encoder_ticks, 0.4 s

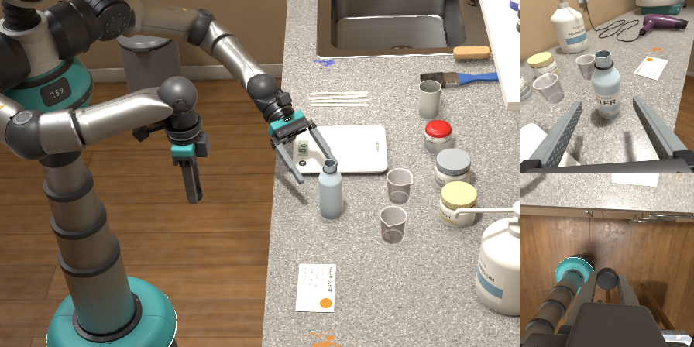R joints 93 2 -82 65 -91 98 -159, 459 63 206, 1 0 -100, 67 -74 1, 30. L joints -11 59 -1 104 -130 22 7, 485 363 86, 88 -14 -44, -16 -99 -1, 78. Torso joints 347. Camera 1538 -603 1333, -60 46 -66, 66 75 -8
3103,2071,1110,2788,1010,3162,239,30,1920,2714,2042,3227,572,2299,2123,78,347

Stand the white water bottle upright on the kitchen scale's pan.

3104,2071,1110,2789,1010,3162,240,0,2152,2642,1877,3072,600,2315,2041,73,347
